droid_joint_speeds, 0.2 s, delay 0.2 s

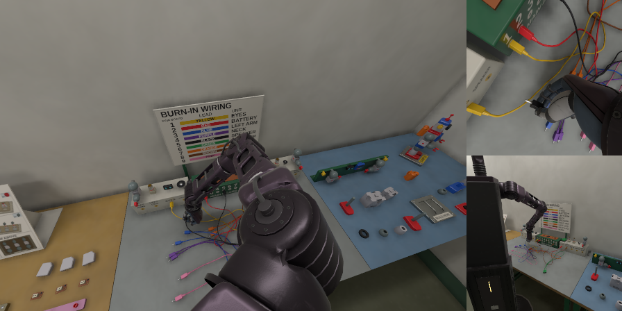R joints 53 52 -106 83 -111 34 7, 430 -250 63, 57 46 -68, -58 -36 -73, 7, tips 13 30 104, 20 49 105, 6 50 105, -9 36 47, -18 35 43. Torso joints 833. Base. Head -60 46. Camera 91 -72 795, 35 -60 -72, -87 -50 0

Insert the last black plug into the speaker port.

[-0.02, -0.11, 0.16, -0.48, 0.57, 0.17, -0.65, 1.00, 0.002, 0.017, -0.005, -0.002, -0.005, 0.000, -0.003, -0.006, 0.000, 0.000, 0.000, 0.000, 0.000, 0.000, 0.000, 0.000, 0.000, 0.000, 0.00, 0.00, 0.00]
